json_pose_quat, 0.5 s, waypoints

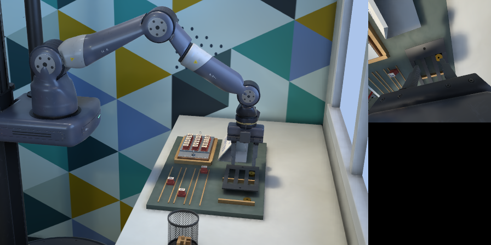R 675 14 63, -1 -5 -100, 100 1 -1, 53. Base. Camera 736 -1555 785, -15 92 -36, 99 17 2
{"arm": {"position": [0.675, 0.014, 0.063], "rotation": [0.015, 0.703, 0.711, -0.021], "gripper": 0.053}, "base": [0.000, 0.000, 0.000]}

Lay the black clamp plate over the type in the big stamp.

{"arm": {"position": [0.673, 0.013, 0.033], "rotation": [0.016, 0.703, 0.711, -0.021]}}
